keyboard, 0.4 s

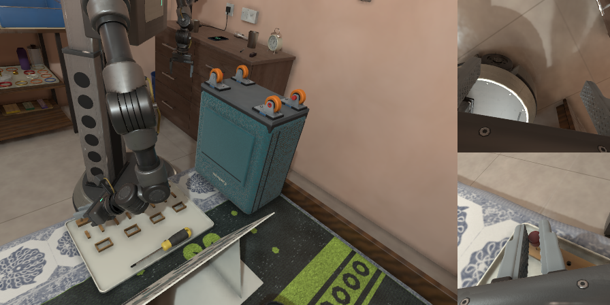R -368 684 585, -84 53 12, 15 0 99, 13. L -212 544 1609, 0 100 -1, 100 0 -3, 110. Base. Camera 1217, 8 55 83, 99 -15 0

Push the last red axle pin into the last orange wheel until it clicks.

R> d31 r45 w7 i3 q1 l6 x13
